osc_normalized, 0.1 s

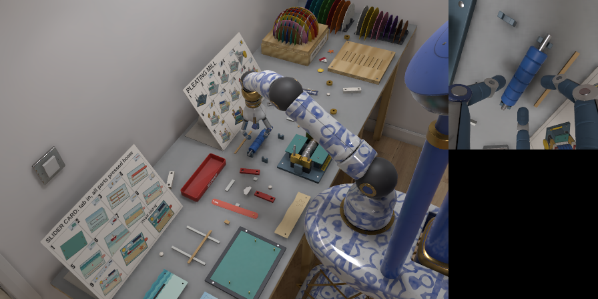R 568 -216 65, -6 0 -100, 100 1 -6, 56, tips 0 -36 147, 31 18 146, -31 17 146. Base. Camera -65 815 1290, 42 -54 -73, -84 -53 -9

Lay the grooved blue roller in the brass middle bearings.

[0.002, 0.005, -0.026, 0.000, 0.000, 0.000, 0.21, 0.000, 0.000, 0.000, 0.000, 0.000, 0.000, 0.000, 0.000, 0.000, 0.000, 0.000, 0.000]
